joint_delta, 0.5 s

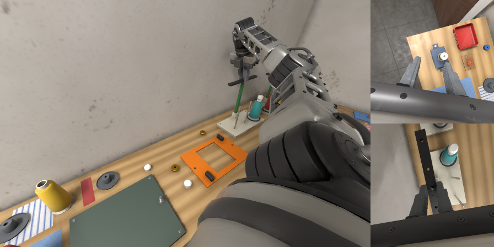R joints 119 83 -98 47 -122 99 64, 288 -769 1021, -10 -34 -93, -96 28 0, 17. L joints 128 78 -112 133 -102 100 96, 366 356 1002, 33 33 -88, 71 -71 0, 42. Torso joints 353. Base. Head -52 36. Camera 94 -69 1242, 50 -64 -59, -79 -62 0

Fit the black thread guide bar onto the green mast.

R489506497508508492508483 B500500500
